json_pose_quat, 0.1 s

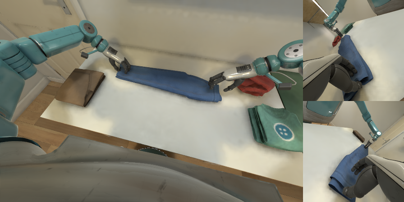R 519 -243 57, 0 7 -100, 0 100 7, 52, tips 15 13 124, 21 81 125, 4 80 125. L 563 269 17, 0 -6 -100, 0 100 -6, 28, tips 15 -26 125, 21 -68 126, 4 -69 125. Base. Head 12 62. Camera 178 13 453, 46 10 -88, 21 -98 0
{"right": {"position": [0.519, -0.243, 0.057], "rotation": [0.000, 0.002, 0.999, 0.034], "gripper": 0.052, "thumb": [0.015, 0.013, 0.124], "index": [0.021, 0.081, 0.125], "middle": [0.004, 0.080, 0.125]}, "left": {"position": [0.563, 0.269, 0.017], "rotation": [0.001, -0.001, 1.000, -0.028], "gripper": 0.028, "thumb": [0.015, -0.026, 0.125], "index": [0.021, -0.068, 0.126], "middle": [0.004, -0.069, 0.125]}, "base": [0.000, 0.000, 0.000], "head": [0.210, 1.082]}

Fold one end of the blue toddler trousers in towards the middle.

{"right": {"index": [0.021, 0.080, 0.125]}, "left": {"position": [0.563, 0.266, 0.015], "rotation": [0.001, -0.002, 1.000, -0.027], "gripper": 0.017, "thumb": [0.015, -0.032, 0.124], "index": [0.021, -0.062, 0.125], "middle": [0.004, -0.064, 0.125]}}
